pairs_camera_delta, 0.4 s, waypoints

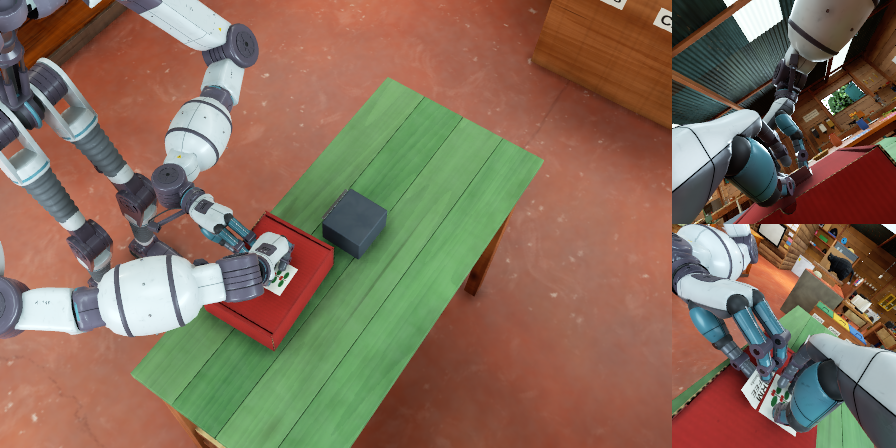R -145 106 1614, 2 47 88, 45 -79 42, 25, tips 21 36 154, 30 81 155, 6 81 155. L -197 69 1623, 67 70 23, -43 12 89, 17, tips 21 -39 153, 30 -76 155, 6 -76 154. Base. Camera 1565, 0 -49 -87

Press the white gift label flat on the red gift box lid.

R: position x=-3 y=+4 z=+8 rotation rx=+0.8 ry=-0.1 rz=+0.3 grip=+2 thumb thumb_x=+4 thumb_y=-1 thumb_z=+1 index index_x=+0 index_y=+0 index_z=+0 middle middle_x=+0 middle_y=+0 middle_z=+0 | L: position x=+0 y=+0 z=-1 rotation rx=+0.0 ry=+0.1 rz=+0.2 grip=-1 thumb thumb_x=+1 thumb_y=-1 thumb_z=+0 index index_x=+0 index_y=+1 index_z=-1 middle middle_x=+0 middle_y=+0 middle_z=+0 | base forward=+1 left=+0 turn_left=+0.0
